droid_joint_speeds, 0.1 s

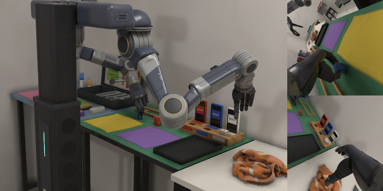R joints 94 53 -58 93 78 -92 -45, 388 -455 205, 0 0 -100, 86 50 0, 96, tips 15 -12 123, 21 106 124, 4 106 125, -13 107 122, -28 104 102. L joints 53 68 -107 74 115 -61 -113, 460 179 43, 23 -12 -97, 45 89 0, 29, tips 15 -24 125, 24 -68 126, 7 -68 126, -10 -40 66, -21 -40 59. Torso joints 635. Base. Camera -834 -1268 628, 65 72 -25, 74 -67 2

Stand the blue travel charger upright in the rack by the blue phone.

[0.00, 0.00, 0.00, 0.00, 0.00, 0.00, 0.00, 0.00, 0.000, 0.000, 0.000, 0.000, 0.000, 0.000, 0.000, 0.000, 0.000, 0.000, 0.000, 0.000, 0.000, 0.000, 0.000, 0.00, 0.00, 0.00, 0.00, 0.00, 0.00, 0.00, 0.88, 0.010, -0.140, -0.053, -0.009, 0.076, -0.020, -0.005, 0.072, -0.029, 0.001, 0.001, -0.019, 0.004, 0.000, -0.013, 0.000, 0.000, 0.000, 0.00]
